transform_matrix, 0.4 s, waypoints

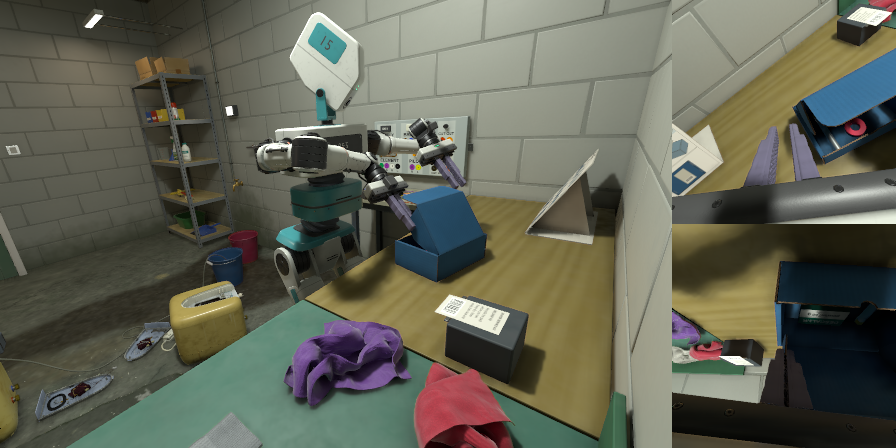R 477 -48 140, 78 -12 -62, 18 98 5, 2. L 477 212 214, 71 -15 -69, -39 -90 -20, 18. Base. Camera 959 -747 437, -72 61 -32, 66 75 -6
right matrix: -0.604 0.184 0.775 0.477 0.152 0.982 -0.115 -0.048 -0.783 0.048 -0.621 0.140; gripper: 0.002
left matrix: 0.587 -0.386 0.712 0.477 -0.410 -0.899 -0.150 0.212 0.698 -0.204 -0.686 0.214; gripper: 0.018
base: 0.000 0.000 0.000

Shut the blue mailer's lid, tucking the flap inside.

right matrix: -0.609 0.187 0.771 0.477 0.153 0.981 -0.116 -0.048 -0.778 0.047 -0.626 0.139; gripper: 0.000
left matrix: 0.492 -0.590 0.640 0.495 -0.660 -0.732 -0.168 0.209 0.568 -0.340 -0.750 0.257
